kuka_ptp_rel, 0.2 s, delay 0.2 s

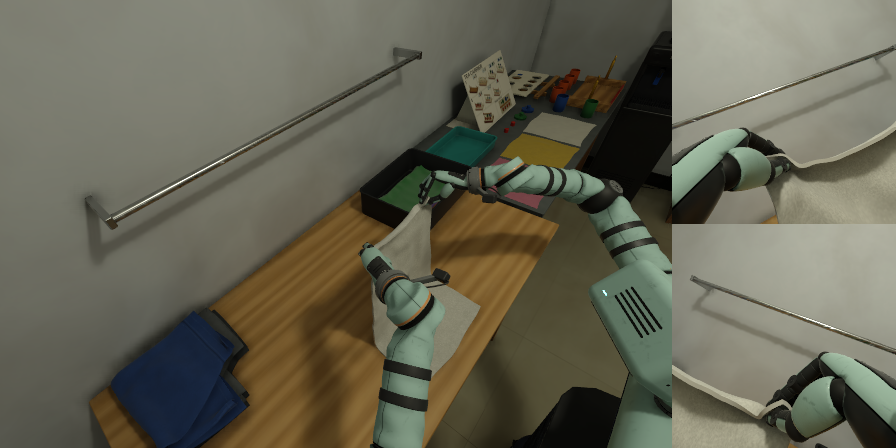R joints 120 72 -61 96 84 -58 83, 695 -118 1099, 43 50 -75, 87 0 50, 0, tips 11 30 103, 18 36 103, 4 38 104. L joints 112 71 -50 103 81 -67 89, 672 107 1093, 44 -50 -75, -86 0 -50, 0, tips 18 -58 97, 17 -71 108, 3 -39 101. Torso joints 70. Base. Camera 378 482 1644, 54 -50 -68, -74 -67 -9

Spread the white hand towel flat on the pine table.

R: PTP_REL {A1 0.04, A2 -0.06, A3 0.00, A4 -0.07, A5 0.02, A6 -0.03, A7 -0.02}
